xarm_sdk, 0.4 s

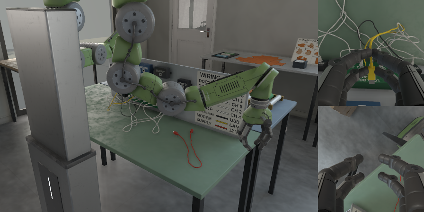R 353 -503 186, 0 0 -100, -72 70 0, 24, tips 19 -20 147, 18 20 147, -18 20 147, -18 -20 147. L 516 336 262, 1 1 -100, -4 100 0, 0, tips 17 6 147, 18 -5 145, -18 -10 145, -18 13 145. Base. Camera -490 -784 665, 70 61 -37, 65 -76 0
right.set_servo_cartesian([352.8, -503.5, 185.6, -179.8, 0.2, -134.2])
right.set_gripper_position(161)
right.move_thumb(18.8, -19.8, 146.7)
right.move_index(18.4, 20.1, 146.8)
right.move_middle(-18.4, 20.2, 146.6)
right.move_ring(-18.4, -20.3, 146.6)
left.set_servo_cartesian([516.3, 336.1, 262.3, 179.7, 0.4, -177.7])
left.set_gripper_position(0)
left.move_thumb(17.5, 6.1, 147.3)
left.move_index(18.4, -5.1, 145.1)
left.move_middle(-18.4, -10.0, 145.3)
left.move_ring(-18.4, 13.1, 145.0)
base.move(0.0, 0.0, 0.0)

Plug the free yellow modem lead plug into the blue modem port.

right.set_servo_cartesian([352.9, -503.7, 185.4, -179.8, 0.1, -134.2])
right.set_gripper_position(163)
right.move_thumb(18.9, -19.1, 146.4)
right.move_index(18.4, 20.7, 146.8)
right.move_middle(-18.4, 20.6, 146.4)
right.move_ring(-18.4, -20.5, 146.5)
left.set_servo_cartesian([574.4, 321.7, 268.0, 179.8, 1.0, -179.9])
left.move_thumb(18.2, -29.2, 121.4)
left.move_index(18.4, 37.4, 110.4)
left.move_middle(-18.4, 33.6, 111.8)
left.move_ring(-18.4, -30.1, 113.5)
base.move(0.1, -0.1, 0.0)
